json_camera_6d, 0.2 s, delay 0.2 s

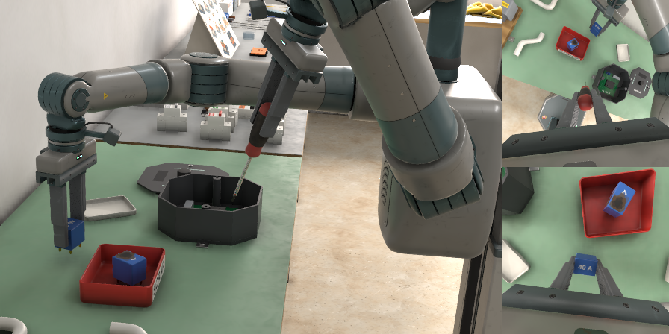R -329 121 1434, -5 94 35, -31 31 -90, 47. L 21 -73 1338, -33 81 49, -40 -59 70, 28. Base. Camera 1512, 5 -94 -34
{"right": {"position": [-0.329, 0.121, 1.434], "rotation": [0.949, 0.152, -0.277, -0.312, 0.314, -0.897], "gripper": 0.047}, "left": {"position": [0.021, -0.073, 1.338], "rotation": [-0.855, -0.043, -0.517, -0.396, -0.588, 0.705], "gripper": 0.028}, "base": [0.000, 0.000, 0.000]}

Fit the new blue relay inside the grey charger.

{"right": {"position": [-0.306, 0.069, 1.432], "rotation": [0.841, 0.224, -0.493, -0.539, 0.265, -0.800], "gripper": 0.037}, "left": {"position": [0.022, -0.074, 1.338], "rotation": [-0.855, -0.043, -0.517, -0.396, -0.589, 0.705], "gripper": 0.000}, "base": [0.000, 0.000, 0.000]}
